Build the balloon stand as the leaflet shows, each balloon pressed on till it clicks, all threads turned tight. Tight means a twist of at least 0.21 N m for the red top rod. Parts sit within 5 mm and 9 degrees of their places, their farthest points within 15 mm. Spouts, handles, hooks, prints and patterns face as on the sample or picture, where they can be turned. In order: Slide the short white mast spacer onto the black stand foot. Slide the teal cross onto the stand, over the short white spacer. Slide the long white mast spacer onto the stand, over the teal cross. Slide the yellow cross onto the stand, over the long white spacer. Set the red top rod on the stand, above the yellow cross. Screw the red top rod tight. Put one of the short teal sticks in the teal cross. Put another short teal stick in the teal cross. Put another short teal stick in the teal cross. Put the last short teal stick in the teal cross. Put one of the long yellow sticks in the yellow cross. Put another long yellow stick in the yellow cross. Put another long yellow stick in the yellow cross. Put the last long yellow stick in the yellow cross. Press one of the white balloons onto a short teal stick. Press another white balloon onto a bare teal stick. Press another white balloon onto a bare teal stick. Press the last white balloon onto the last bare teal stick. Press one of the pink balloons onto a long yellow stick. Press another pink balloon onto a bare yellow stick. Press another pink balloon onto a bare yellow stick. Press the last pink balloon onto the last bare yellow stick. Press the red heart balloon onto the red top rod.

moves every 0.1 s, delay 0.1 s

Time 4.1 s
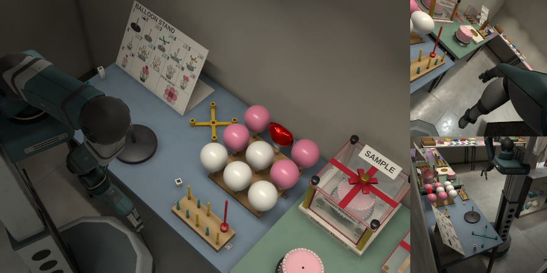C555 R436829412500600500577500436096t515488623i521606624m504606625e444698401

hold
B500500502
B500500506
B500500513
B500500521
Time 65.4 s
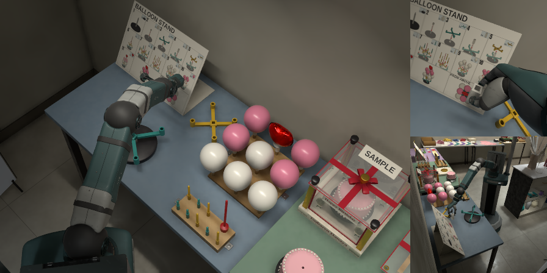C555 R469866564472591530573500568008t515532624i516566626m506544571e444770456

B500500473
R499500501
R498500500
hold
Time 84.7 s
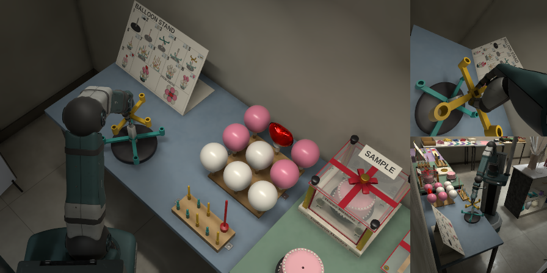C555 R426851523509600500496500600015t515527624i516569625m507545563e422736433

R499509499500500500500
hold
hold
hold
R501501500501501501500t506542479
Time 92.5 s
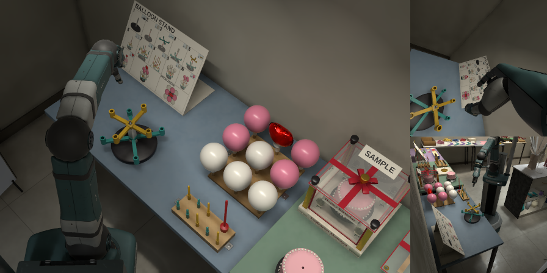C555 R426791523513599504491497600033t516513624i515581626m507543574e420722406

R501493500
hold
R500500500
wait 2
B500500497
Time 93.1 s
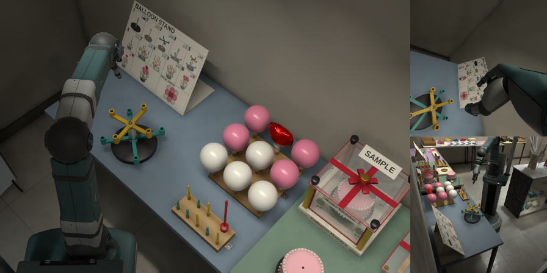C555 R426788523513599504491497600033t516513624i515581626m507543574e420722405

B500500492
R500500500 B500500486
B500500481
B500500476
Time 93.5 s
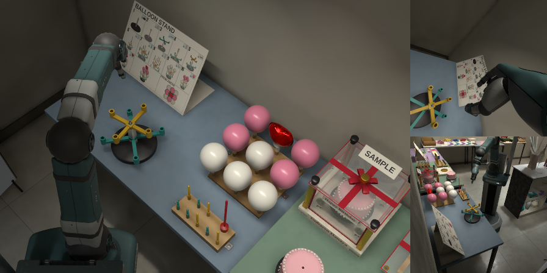C555 R432788522513599503494497600033t516513624i515581626m507543574e421722405

R501500500 B500500471
B500500466
B500500462
B500500457
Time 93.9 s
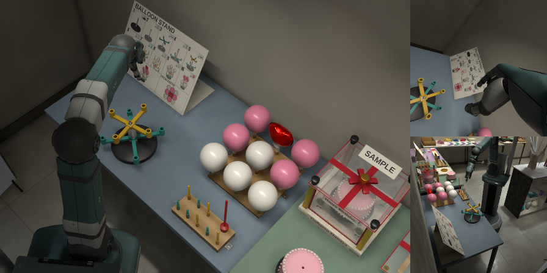C555 R447788520513599502504497600033t516513624i515581626m507543574e425722405

B500500452
B500500447
R501500500 B500500443
B500500439
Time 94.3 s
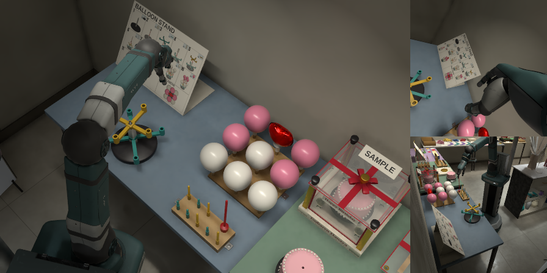C555 R471788514513599500519497598033t516513624i515581626m507543574e431722403

B500500436
B500500432
B500500429
R501500499 B500500426
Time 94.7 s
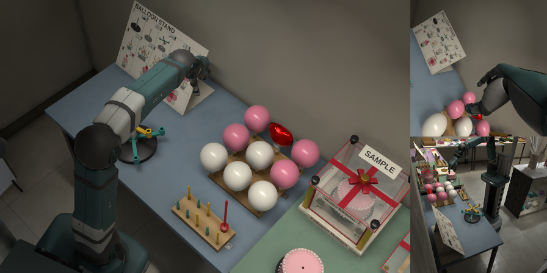C555 R499788500513599497539498592033t516513624i515581626m507543574e438722400

B500500424
B500500421
B500500418
B500500416
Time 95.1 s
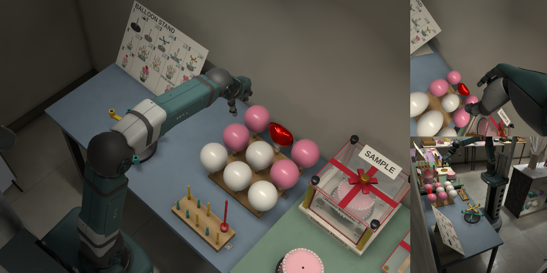C555 R528788478512599494559498580033t516513624i515581626m507543574e445722395

B500500415
B500500414
B500500413
B500500413
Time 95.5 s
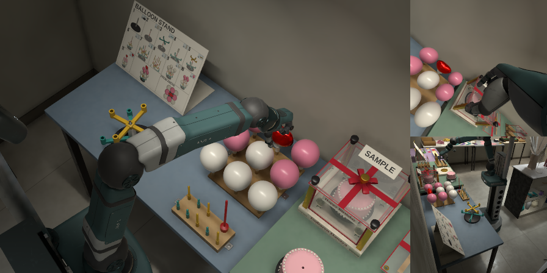C555 R553788446510599491578498563033t516513624i515581626m507543574e451722387

B500500412
B500500413
B500500413
B500500414
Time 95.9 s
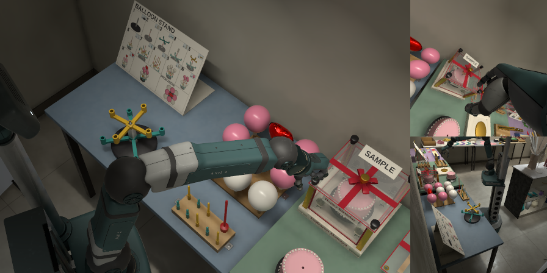C555 R569788408508599489591498540033t516513624i515581626m507543574e455722378

B500500415
B500500417
B500500419
B500500421
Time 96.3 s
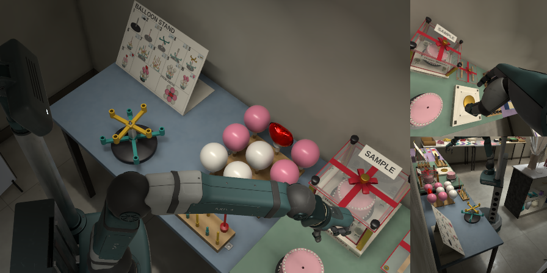C555 R574788370505599487599498516033t516513624i515581626m507543574e456722369

B500500423
B500500425
B500500429
B500500432
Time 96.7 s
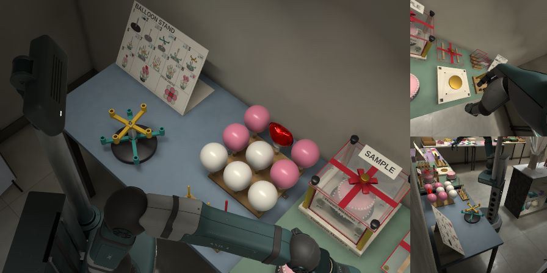C555 R571788335502599487600498494033t516513624i515581626m507543574e456722360

B500500436
R500500500 B500500440
B500500444
B500500448
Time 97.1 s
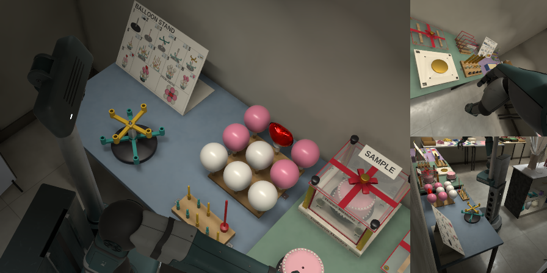C555 R562788308499599487597498476033t516513624i515581626m507543574e454722353

B500500452
B500500457
R500499500 B500500462
B500500467
